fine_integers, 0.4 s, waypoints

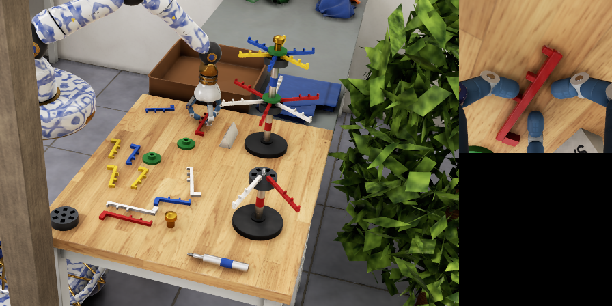R 526 298 6, 0 -1 -100, 100 0 0, 37, tips 0 -27 132, 22 13 132, -22 13 132. Base. Camera 1036 -1544 1132, -19 82 -55, 96 27 7
52572,29780,597,22105,22167,-151,3669,0,-2702,13239,2248,1314,13244,-2244,1308,13247,0,0,0

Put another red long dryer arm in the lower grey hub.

52622,29833,-225,22144,22112,-103,2422,0,-2374,13091,1765,1016,12988,-1763,1012,12993,0,-1,-4
